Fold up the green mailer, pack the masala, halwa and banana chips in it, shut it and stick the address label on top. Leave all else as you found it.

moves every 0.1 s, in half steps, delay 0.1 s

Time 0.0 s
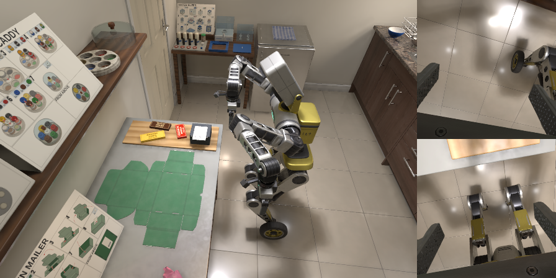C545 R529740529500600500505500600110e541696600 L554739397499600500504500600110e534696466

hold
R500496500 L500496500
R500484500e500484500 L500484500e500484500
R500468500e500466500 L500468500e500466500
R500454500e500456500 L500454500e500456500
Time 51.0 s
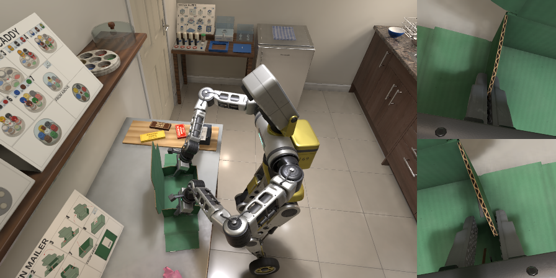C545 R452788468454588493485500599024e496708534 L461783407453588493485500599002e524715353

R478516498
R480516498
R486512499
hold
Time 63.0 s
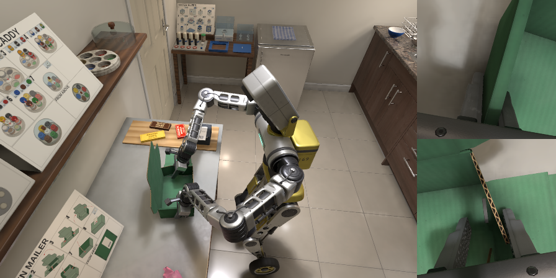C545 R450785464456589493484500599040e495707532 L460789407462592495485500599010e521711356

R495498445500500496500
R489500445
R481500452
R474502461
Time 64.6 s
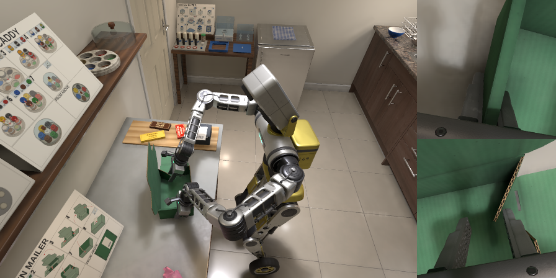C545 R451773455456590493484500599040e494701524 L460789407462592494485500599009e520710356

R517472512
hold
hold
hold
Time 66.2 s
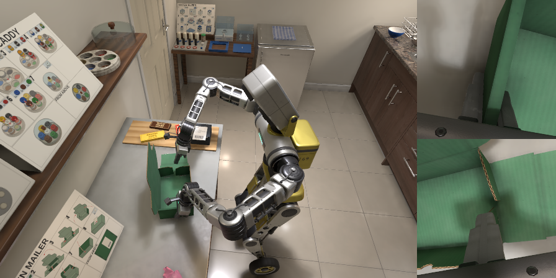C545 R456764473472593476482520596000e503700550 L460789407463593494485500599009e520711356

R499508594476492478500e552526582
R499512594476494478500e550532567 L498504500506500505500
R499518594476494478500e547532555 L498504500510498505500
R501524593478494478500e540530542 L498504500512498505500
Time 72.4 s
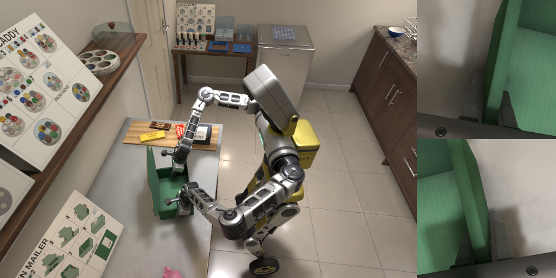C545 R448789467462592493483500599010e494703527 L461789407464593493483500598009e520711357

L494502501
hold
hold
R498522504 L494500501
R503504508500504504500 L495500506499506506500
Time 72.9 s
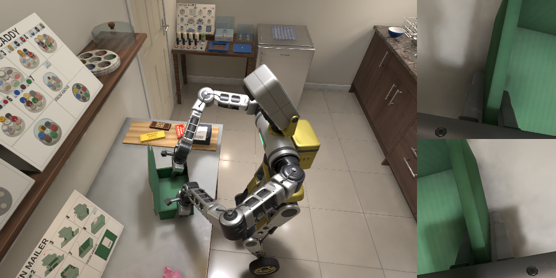C545 R448790467463593494483500599010e494703527 L461789407464593493483500598009e520711357

R535498530500512504500 L510498525499514506500
R564500549500520504520 L524500543500522504521
R549500537500514504500 L521500532500516502500
R521494514500506502500 L511494513
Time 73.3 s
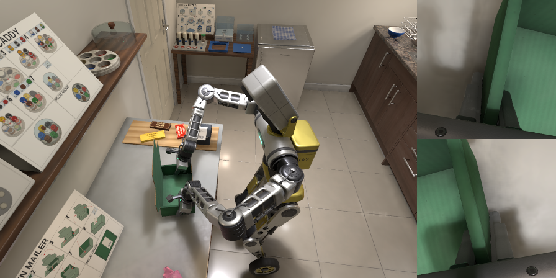C545 R457789473462592497493500600027e496701534 L464789412462592497493500600030e520711357

R520460502e509466515 L518458502500502502500e507472487
R534418501e516442522 L534416503e520452476
R544398502e524434526 L544398504e523448472
R543404508e527442533 L538404502500500500514e526452476
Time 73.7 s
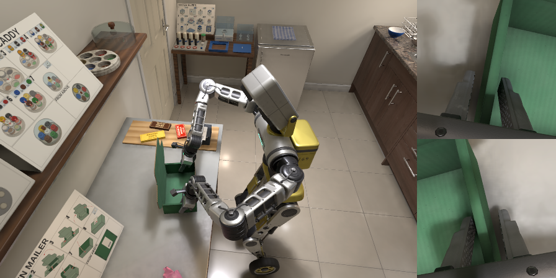C545 R463777474461592498494500600030e500690538 L469777413461592497494500600030e523703353

R536430546500496500500e542458564 L517422492e522462480
R526456587500492502500e559480598 L496440481e520472484
R500474604500492504500e566500605 L486448479e517478488
R468482601499490506500e565524597 L486452479e515480489
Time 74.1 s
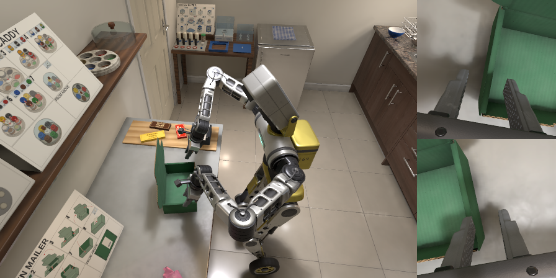C545 R469762490459591496490500600030e511685556 L471759410461592497494500600044e528696350

R435492590500490504500e549538573 L491472485
R416500580500492504500e530532543 L496492496
R408500575500492504500e516520522
R408500575500492504500e507514511
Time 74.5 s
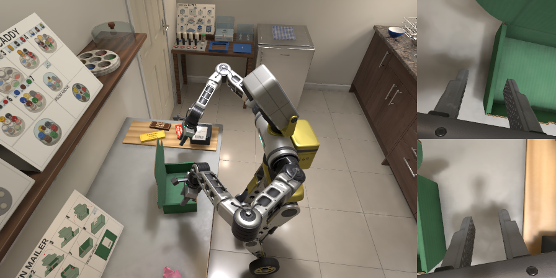C545 R455761506457590492484501599030e519692568 L470755408461592497494500600044e529694349

R406500573499492506500e500514504
R406500573499492506500e492516497
R408500573500492504500e485518490
R412504576500492504540e479524486
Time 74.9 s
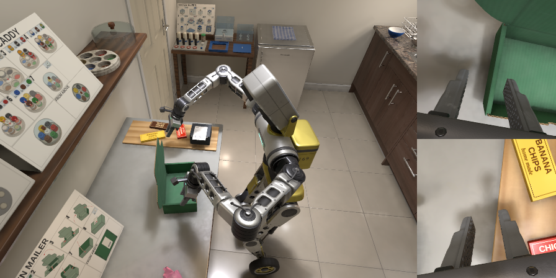C545 R434761523455588489478501597030e517695567 L470755408461592497494500600044e529694349

R417508582499492506540e477528484
R428512581499492506536e478530482
R457508550
R486504515
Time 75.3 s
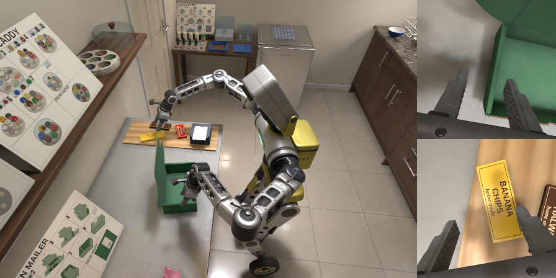C545 R418763540453587486472501596078e513701564 L470755408461592497494500600044e529694349

hold
hold
hold
hold
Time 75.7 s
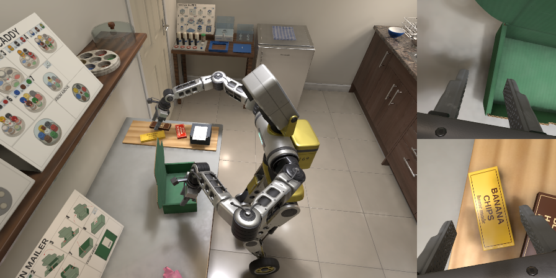C545 R417763541452587486472501596078e512701563 L470755408461592497494500600044e529694349

R496534500
R494568499
R496584500
R498578500500502502500
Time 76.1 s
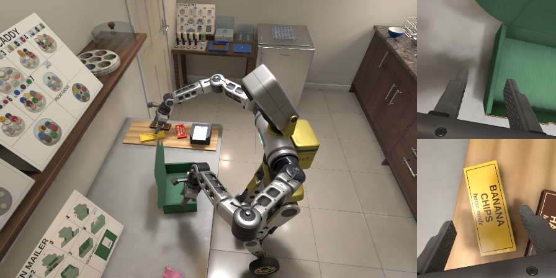C545 R416775541453587486472501596078e510707562 L470755408461592497494500600044e529694349

R500568500
R500556500
R500532500
R500510500
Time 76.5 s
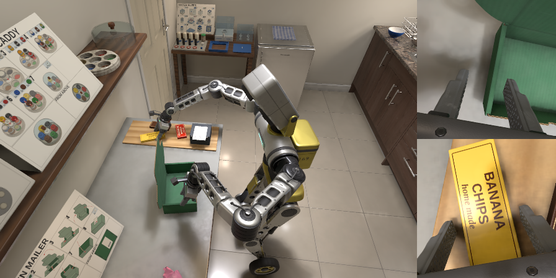C545 R416787541452587486473500596078e509713560 L470755408461592497494500600044e529694349

hold
R500500500500500500471
hold
hold
hold
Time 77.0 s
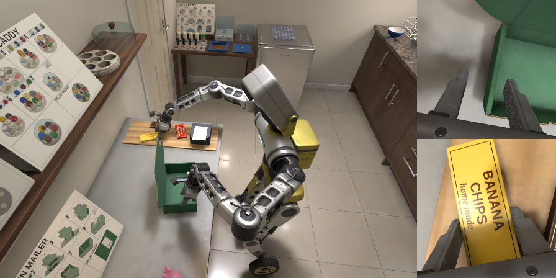C545 R416787541452586486473500596056e509713560 L470755408461592497494500600044e529694349

hold
R500500500500500500492
Re498492498
hold
hold
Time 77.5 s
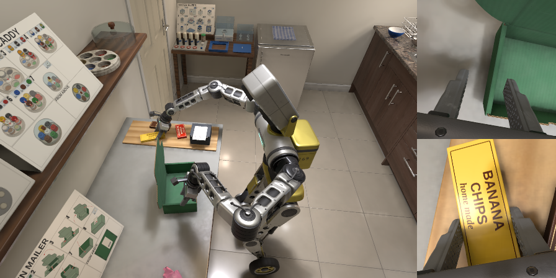C545 R416787541452586486473500596056e509712559 L470755408461592497494500600044e529695349

R500448500
R500396498
R507374495
R521386486500496498500e524446522
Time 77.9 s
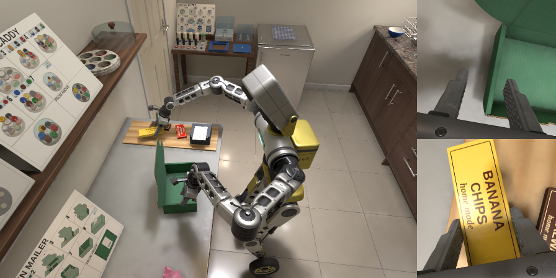C545 R417766540452586486473500596056e512704563 L470755408461592497494500600044e529694349

R550420463500480498500e537456532
R580458440500462500500e548476543
R597484429500456500500e554492546
R602494426500456500500e545502537
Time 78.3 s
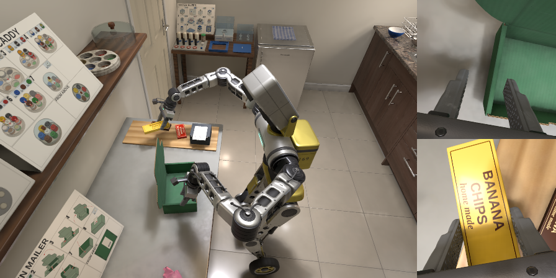C545 R432757529456586476452500588056e521698571 L470755408461592497494500600044e529694349

R602502424500456498500e539506530
R600502420498456498500e530502521
R593502411498456500500
R580502401498456500500
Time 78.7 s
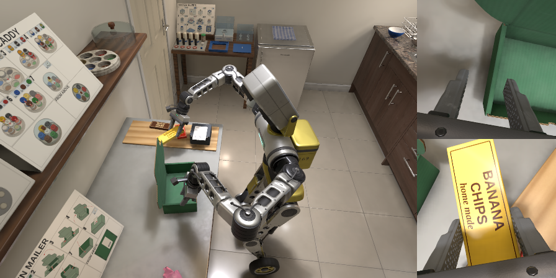C545 R454757511466587463426500568056e528698576 L470755408461592497494500600044e529694349

R551504389500454498500
R526506380500454498500e437486450
R512506375498458500500e428486435
R508504376498460500500
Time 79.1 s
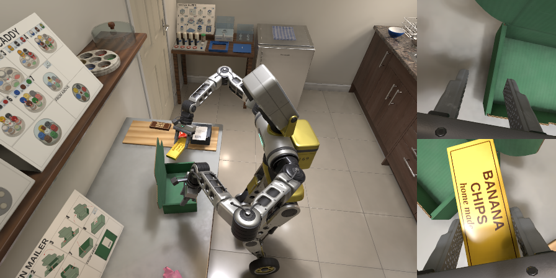C545 R461759486481587454408500539056e516696566 L470755408461592497494500600044e529695349

R508504376500460500500
R506506378500460502500
R506508378498458502500e443512408
R505514384498460500500e449520403
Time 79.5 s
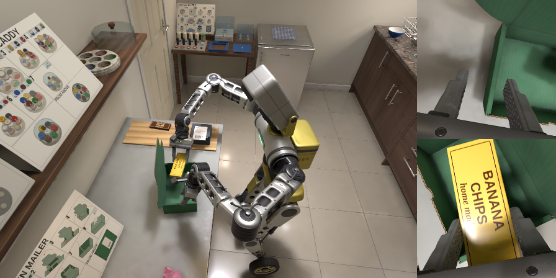C545 R463760455498587450400500505056e501698547 L470755408461592497494501600044e529694349

R505546406500470500500e461534412
R504584436500480500500e476550437
R501608470e486562460 Le500502500
R499612492e496560480
